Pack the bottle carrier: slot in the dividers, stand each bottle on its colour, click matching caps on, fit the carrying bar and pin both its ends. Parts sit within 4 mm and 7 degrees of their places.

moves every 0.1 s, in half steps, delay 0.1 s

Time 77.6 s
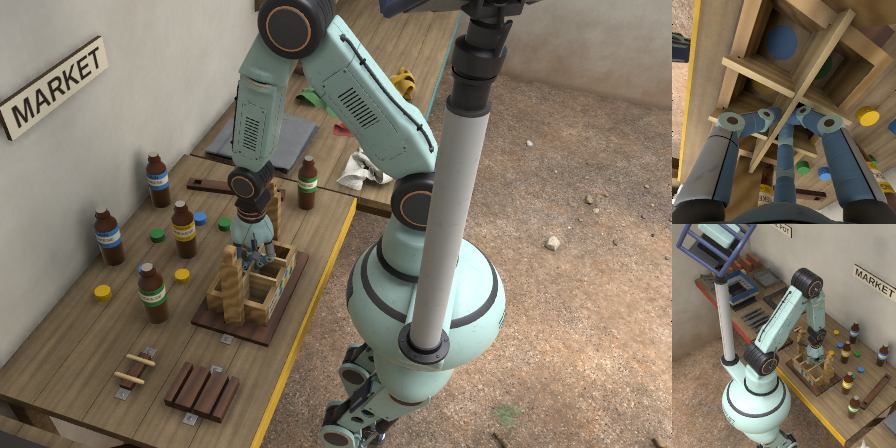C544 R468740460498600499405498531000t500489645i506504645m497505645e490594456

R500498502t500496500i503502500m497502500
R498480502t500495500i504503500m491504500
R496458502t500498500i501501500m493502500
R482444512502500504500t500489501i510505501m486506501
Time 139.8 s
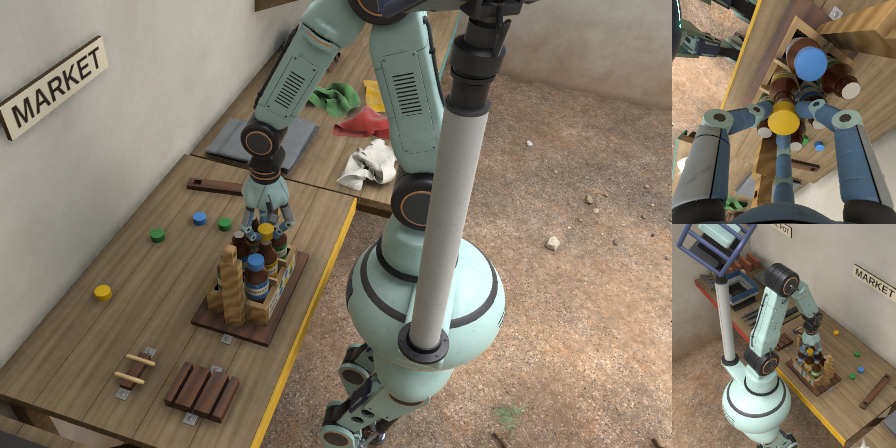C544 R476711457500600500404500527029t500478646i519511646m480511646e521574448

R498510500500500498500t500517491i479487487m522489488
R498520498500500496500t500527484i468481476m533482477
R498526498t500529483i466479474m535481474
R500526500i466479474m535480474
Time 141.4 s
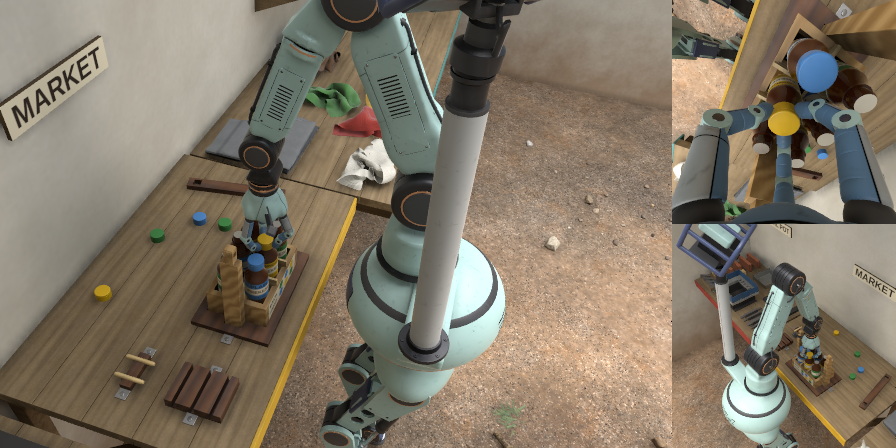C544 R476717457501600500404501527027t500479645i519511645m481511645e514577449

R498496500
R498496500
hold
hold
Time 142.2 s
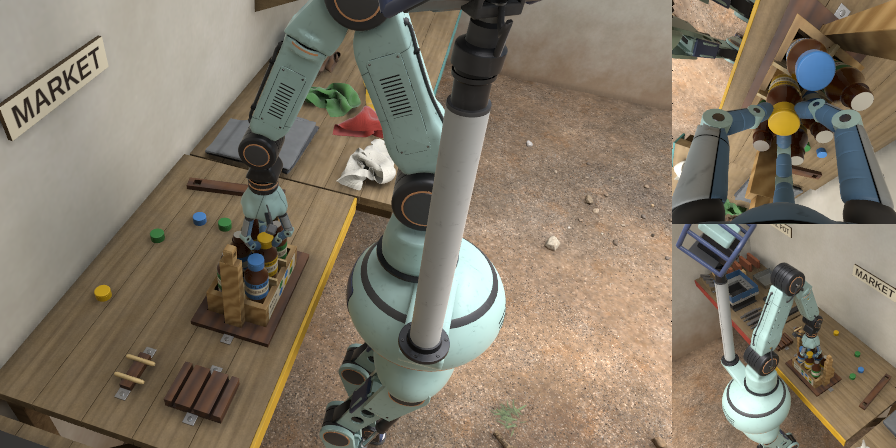C544 R476719457501600500404501527029t500478645i519511646m480511646e512578450

R502502500t500497500i503502500m497502500
R500482500t500495500i506503500m495504500
R498462502t500498500i503502500m498502500
R488454514500504500500t500491500i507504500m493504500
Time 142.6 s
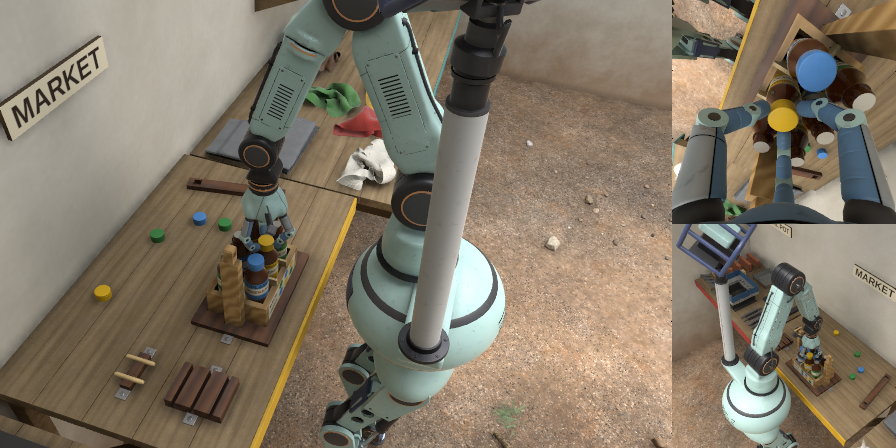C544 R476715457501600500404501527039t500473646i524513646m476514646e516576449

R478456530500508500500t500493501
R459468550500510500500i505503501
R445482565500512500500m497502501
R439496575500514500500
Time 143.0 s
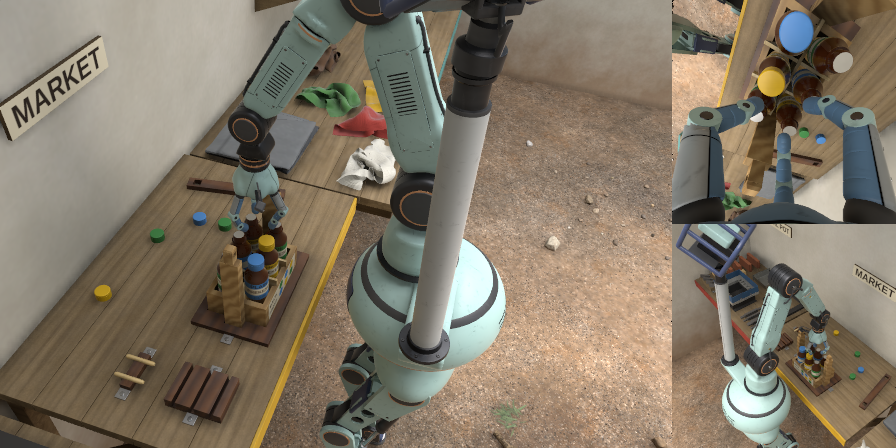C544 R470708465501600500405501533051t500466646i529516646m471516646e519575450

R439506579502512500500
R441518579502512500500
R443530575502514502500
R451546571502512502500
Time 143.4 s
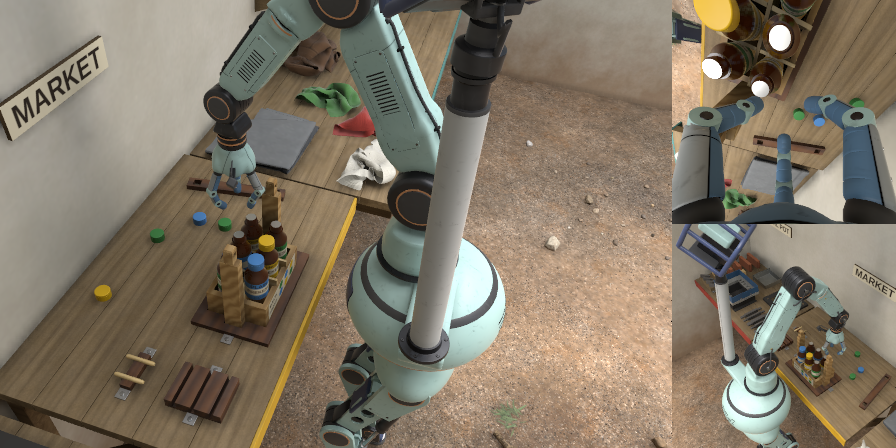C544 R455711485501600500410501543053t500466646i529517647m470518647e506583461

R461558568500512502500
R469572562500512502500
R475580556502510502500
R481584548502508502500
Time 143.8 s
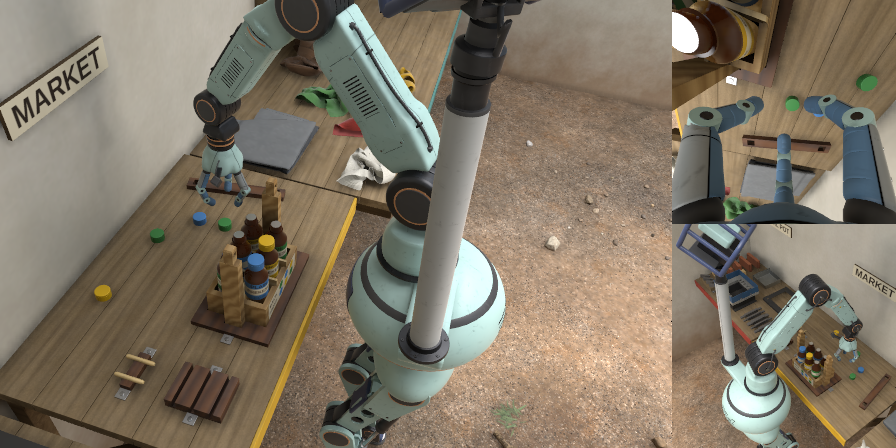C544 R448724497501600499413501550053t500466646i529517647m470518647e496592470

R486586544502508502500
R490586542502508502500
R490582538500508500500
R492564526500506500500
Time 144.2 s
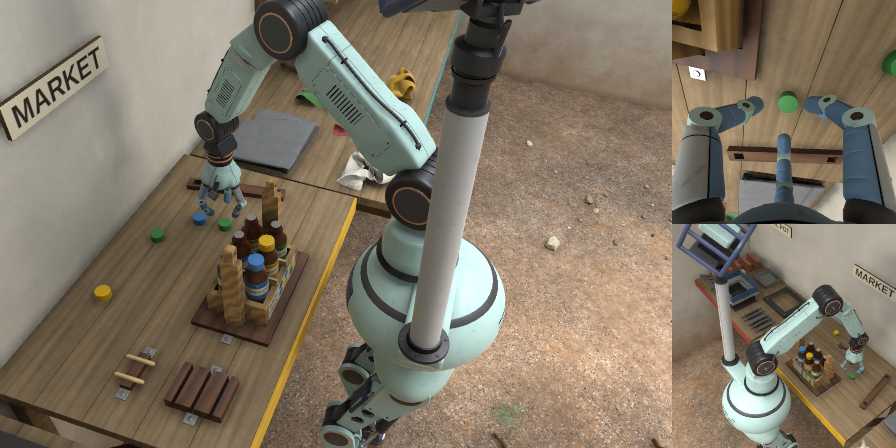C544 R445745508501600499417501556053t500466646i529517647m470518647e485611482

R496546514502506502500
R500522506
hold
R500500500
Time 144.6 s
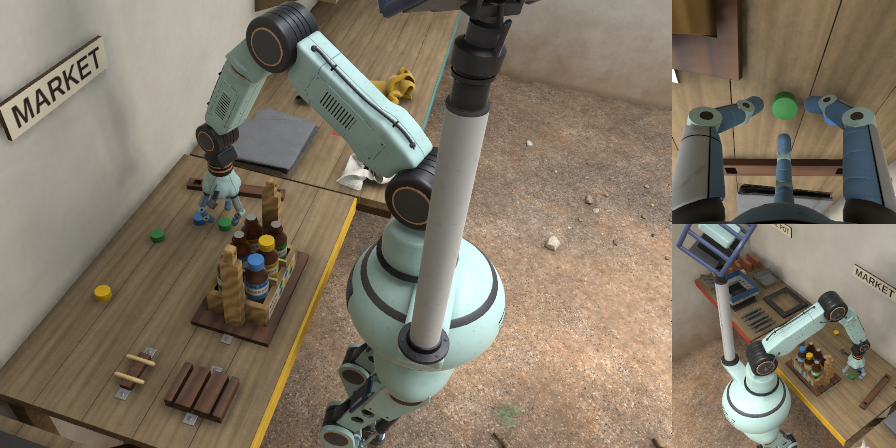C544 R444751511500600500419500558053t500466646i529517647m470518647e483616484

hold
R500502500
R500516502
R498532502t500505500i495497500m505497500
R498536502
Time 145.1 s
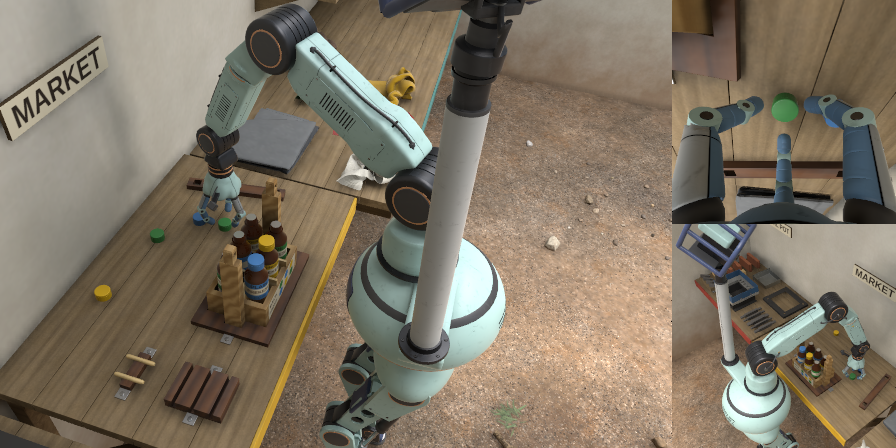C544 R444755511500600500419500558051t500467646i529517647m471517647e482619485

R500532500t500505500m505497500
R500518500t500505500i495497500m505497500
Rt500505500i495497500m505497500
Rt500505500
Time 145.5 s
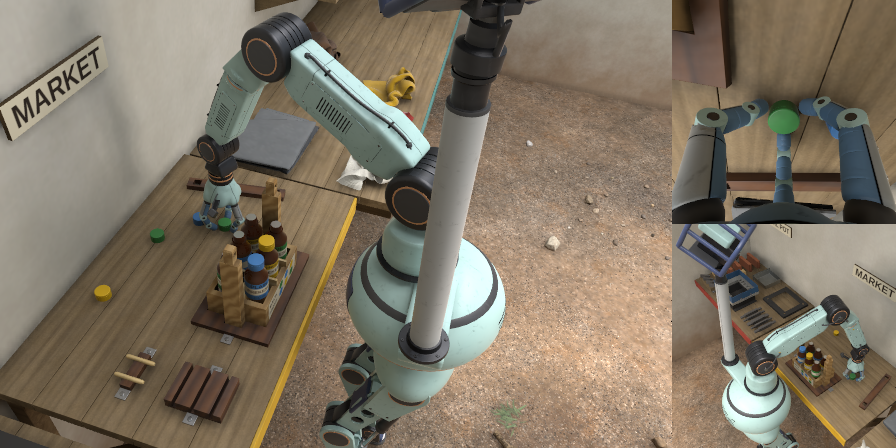C544 R444759511500600500419500558038t500474646i523513647m476514647e480622486

Rt500505500i495497500m505497500
Rt500500501i498499500m505497500
R502500500t500499500i499500500m505497500
R504484496t500504498i495497498m504498498
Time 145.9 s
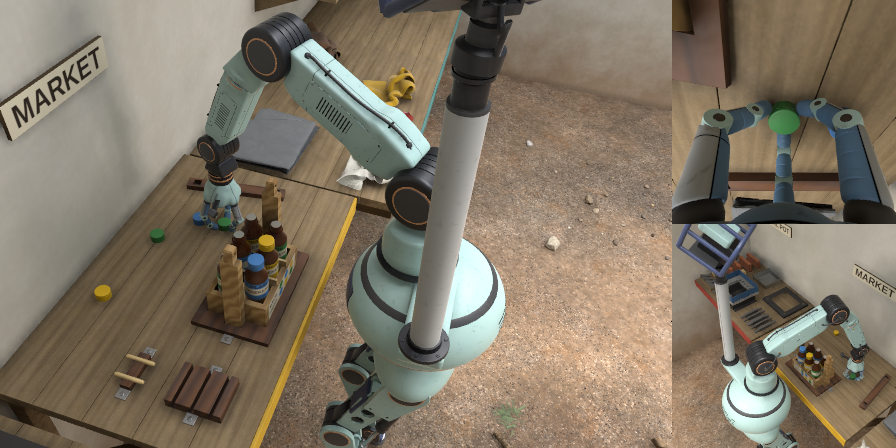C544 R444758511499600500419500558033t500475647i522512647m479512647e480622486

R504462488500504498500t500509497i490494496m508495496
R508438474500506500500t500512496i486492494m511494494
R516424460500508500500t500509497i489494495m509495496
R521416452498508500500i488493495m510495496
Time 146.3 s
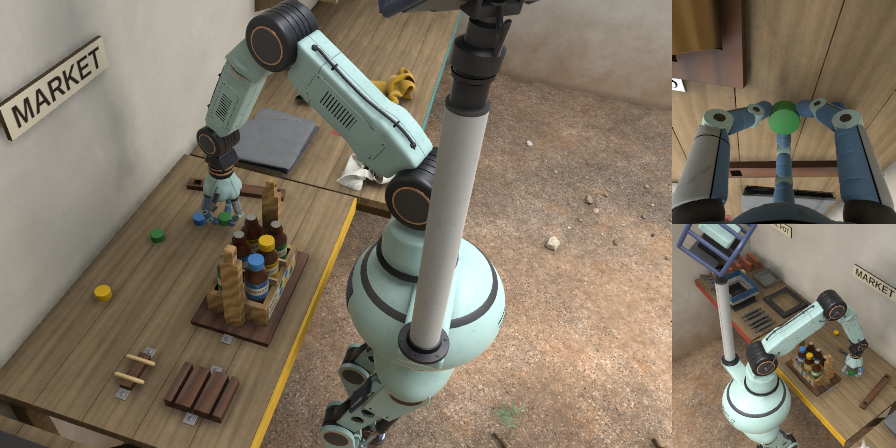C544 R446749507499600500420499561030t500477646i521512647m481511646e483615483

R521414448498508498500t500509496i487492494m511494495
R523414446500508498500t500510496i486491493m512493494
R523414444500508498500t500511496i485490493m513493494
R525416444498508500500
